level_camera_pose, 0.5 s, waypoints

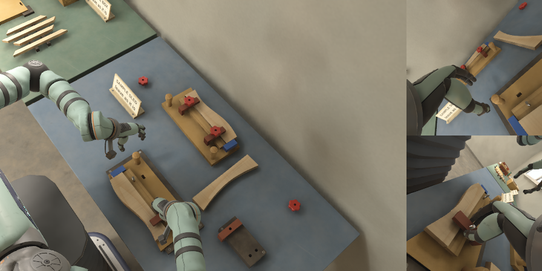R -72 1190 421, 2 100 1, -65 0 76, 17, tips 13 24 104, 18 53 105, 4 53 106. L -171 1077 615, 0 100 0, -77 0 -64, 58, tips 13 -4 104, 17 -75 105, 3 -75 105. Base. Camera 2066, 4 86 52, 100 -5 0
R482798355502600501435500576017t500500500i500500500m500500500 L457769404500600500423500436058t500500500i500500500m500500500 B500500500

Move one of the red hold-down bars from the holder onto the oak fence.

R482799355501600500435501576003t501515495i500491497m500494498 L457769405500600500423500436058i501500500
